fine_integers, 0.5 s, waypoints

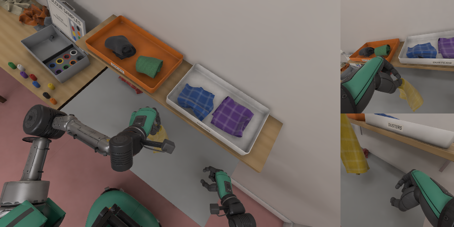R 507 -147 204, -4 48 -88, 93 34 14, 16, tips 15 25 124, 15 68 125, 6 43 74, -10 40 66, -22 39 59. L 504 105 401, 31 -22 -93, -82 -55 -14, 0, tips 15 -40 123, 16 -55 124, 7 -45 63, -10 -43 56, -22 -42 51. Base. Camera 322 3 978, 38 15 -91, 58 -81 11
50667,-14727,20376,-15550,-22996,-5537,1552,1460,2519,12403,1504,6804,12536,620,4337,7426,-986,4025,6594,-2152,3860,5946,50431,10483,40059,26684,-14625,5910,0,1544,-4014,12285,1636,-5454,12436,684,-4488,6262,-999,-4314,5619,-2211,-4220,5138,0,0,0

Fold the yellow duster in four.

50675,-14734,20379,-15550,-22994,-5539,1593,1443,2503,12403,1474,6845,12539,609,4405,7480,-989,4033,6604,-2134,3858,5951,51172,10486,40017,29052,-10220,6725,0,1872,-6331,11225,2136,-3048,11224,680,-4494,6261,-1015,-4258,5659,-2138,-4173,5217,-1,-3,-1
